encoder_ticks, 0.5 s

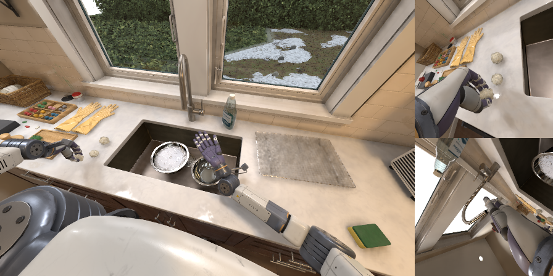R joints 34 9 -79 83 -113 -38 -36, 499 169 1128, 30 36 88, 56 68 -47, 30, tips 56 104 74, 27 143 97, 5 154 102, -18 145 98, -40 121 88. L joints 94 120 -119 87 77 -29 18, 240 760 987, 0 0 -100, -75 -66 0, 21, tips 15 -27 124, 21 -63 126, 4 -63 126, -12 -56 122, -27 -59 110. Torso joints 838. Base. Head 22 48. Camera 122 30 1548, 62 25 -74, 38 -93 0
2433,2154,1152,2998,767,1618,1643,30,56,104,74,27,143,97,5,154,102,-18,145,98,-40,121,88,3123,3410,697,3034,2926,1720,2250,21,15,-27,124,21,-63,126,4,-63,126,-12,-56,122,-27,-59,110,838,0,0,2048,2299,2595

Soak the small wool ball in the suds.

2431,2153,1152,2997,764,1618,1645,30,56,104,74,27,143,97,5,154,102,-18,145,98,-40,123,84,3107,3328,702,3160,2922,1695,2170,6,15,-30,125,21,-62,125,4,-62,125,-12,-56,122,-27,-58,110,839,0,0,2048,2299,2595
